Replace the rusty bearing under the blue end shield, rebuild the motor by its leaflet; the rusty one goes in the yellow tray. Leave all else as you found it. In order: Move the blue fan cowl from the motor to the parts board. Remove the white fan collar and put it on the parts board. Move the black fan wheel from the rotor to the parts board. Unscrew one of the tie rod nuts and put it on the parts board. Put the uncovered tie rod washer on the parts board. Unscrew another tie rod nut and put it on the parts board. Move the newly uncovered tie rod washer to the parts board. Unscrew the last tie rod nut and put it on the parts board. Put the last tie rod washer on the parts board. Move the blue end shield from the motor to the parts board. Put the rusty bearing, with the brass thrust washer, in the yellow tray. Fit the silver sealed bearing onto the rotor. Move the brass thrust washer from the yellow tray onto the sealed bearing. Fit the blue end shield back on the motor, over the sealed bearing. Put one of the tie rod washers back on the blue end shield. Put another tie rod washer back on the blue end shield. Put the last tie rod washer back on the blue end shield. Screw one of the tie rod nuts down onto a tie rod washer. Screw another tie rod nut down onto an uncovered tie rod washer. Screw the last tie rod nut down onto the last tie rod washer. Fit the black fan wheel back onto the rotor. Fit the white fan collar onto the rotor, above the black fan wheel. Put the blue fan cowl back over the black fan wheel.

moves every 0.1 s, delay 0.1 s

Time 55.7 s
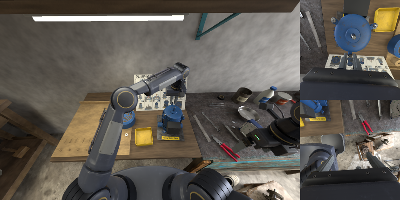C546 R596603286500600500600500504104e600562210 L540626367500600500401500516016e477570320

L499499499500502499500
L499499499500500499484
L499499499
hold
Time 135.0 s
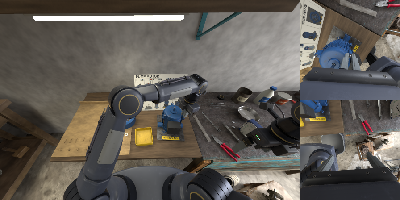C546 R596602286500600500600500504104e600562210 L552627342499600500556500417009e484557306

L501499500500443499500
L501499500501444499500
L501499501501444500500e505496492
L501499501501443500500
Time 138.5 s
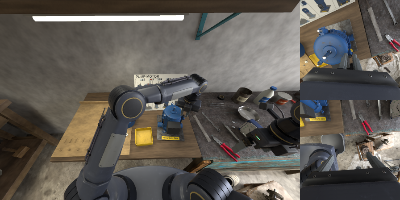C546 R596602286500600500600500504104e600562210 L553627343500600500583500444016e484557305

L499500499500555500500
L499500499500553500500
L499499499500553500500
L499499499500554500500
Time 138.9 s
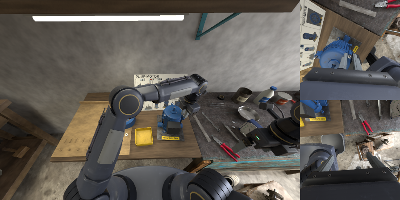C546 R596603286500600500600500504104e600562210 L553627343500600500519500402016e482559309

L499499499500554500500
L498499499500555500500
L499499499500555499500
L499500499500555499500e495509510
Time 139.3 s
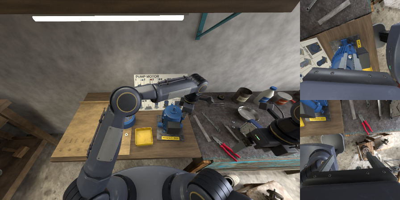C546 R596603286500600500600500504104e600562210 L553627343500600500444499417016e481562312

L499500499500554500500
L499499499501554500500
L499499499500555500500
L499499499500555500500
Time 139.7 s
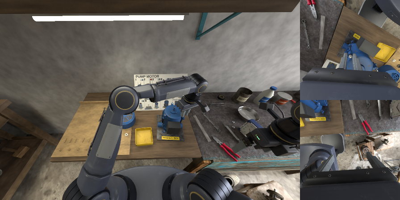C546 R596602286500600500600500504104e600562210 L553626342500600500402500480016e479565315

L499499499500551500500
L499499499500532499500
L499500499500512499500
hold
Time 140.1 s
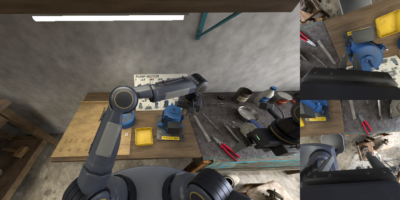C546 R596602286500600500600500504104e600562210 L553627343500600500407500537016e478567317

L499499499500500500484
hold
hold
hold
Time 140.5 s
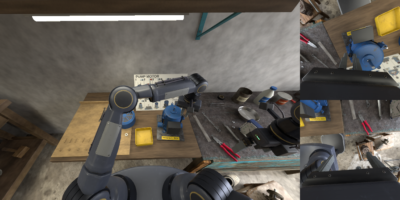C546 R596602286500600500600500504104e600562210 L553627343500600500407500538010e478567317

hold
hold
L500499498500496500500
L500499498500478500500e501499499
L500499498500458500500
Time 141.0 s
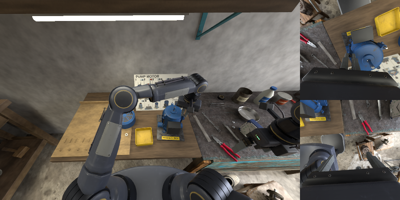C546 R596602286500600500600500504104e600562210 L553627343499600500406500533009e479567317

L500499498500446500500
L500499498500442500500
L500499498501443500500
L501499498501443500500
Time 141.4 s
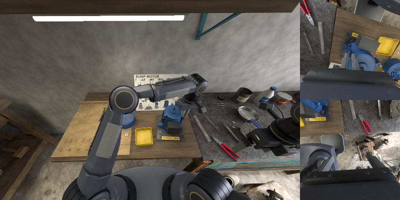C546 R596603286500600500600500504104e600562210 L552627343500600500408499460009e480563314

L501499498500443500500
L501499498500444499500e503495494
L501499499500443499500
L501499499500443499500
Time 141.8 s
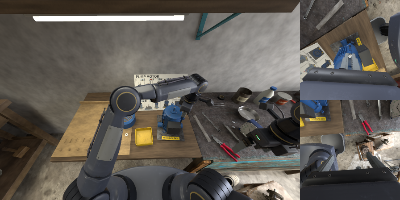C546 R596603286500600500600500504104e600562210 L552627343499600500465500406009e481561311

L501499499500443499500
L501499499501444500500
L501499500501444500500
L501499500501442499500
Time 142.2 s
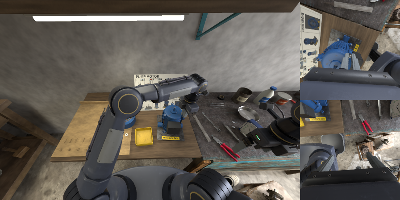C546 R596602286500600500600500504104e600562210 L552627342499600500543500410009e484558307

L501499500501442499500
L501499500501443499500
L501499500501443499500
L501499501501443499500
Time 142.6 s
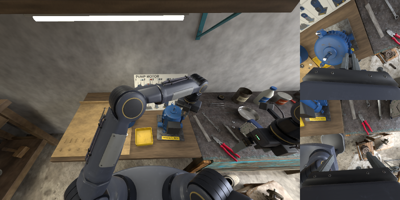C546 R596602286500600500600500504104e600562210 L552626342499600500595500469009e486555302

L501499501501442500500e506497492
L500500501501443500500
L500500501501444499500
L500499501501444499500
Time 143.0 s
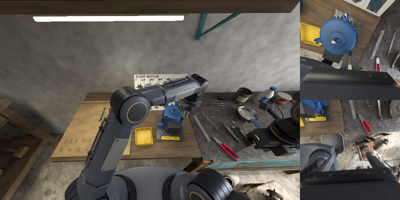C546 R596603286500600500600500504104e600562210 L553627342499600500588501547009e489554299

L500499501501443500500
L499499500500443500500
L499499500501443500500
L499500500501447500500
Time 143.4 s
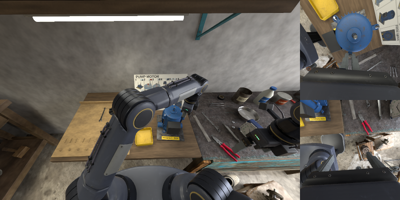C546 R596603286500600500600500504104e600562210 L553627342500600499526501597009e493553294

L499500500501467500500
L499500500500487500500
hold
hold
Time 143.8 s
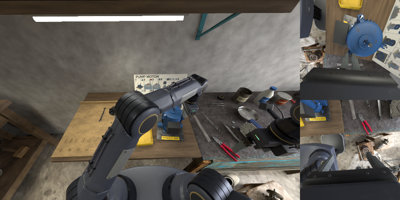C546 R596603286500600500600500504104e600562210 L553627343500600500486500599009e494553293

L499500499500501499510
L499500499500500499507
L499500499500500500500
hold
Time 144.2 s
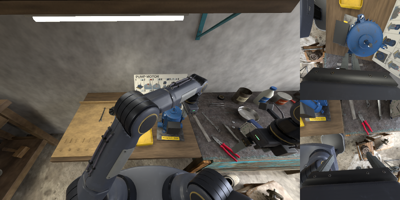C546 R596603286500600500600500504104e600562210 L553627343500600500486500599009e494553293

hold
L499499500
L499499500500504500500
L499499499500522500500
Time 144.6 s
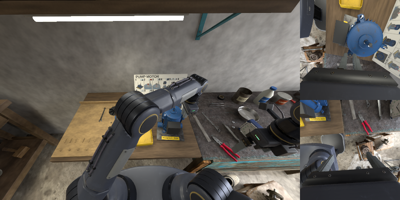C546 R596603286500600500600500504104e600562210 L553627343500600500488500599016e494553293

L499499499500543499500
L498499499500554499500
L499499499500556500500
L499499499500556500500
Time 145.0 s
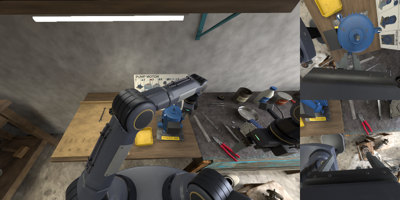C546 R596603286500600500600500504104e600562210 L553627343500600500553500585016e491554296

L499499499500557500500
L499499500500555499500
L499499499500556499500
L499500499500557500500e491506513
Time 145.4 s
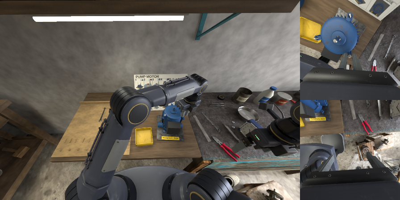C546 R596603286500600500600500504104e600562210 L553627343500600500598500519016e488555300

L499500499500556500500
L499500499500557500500
L499499499500556500500
L499499499500555500500
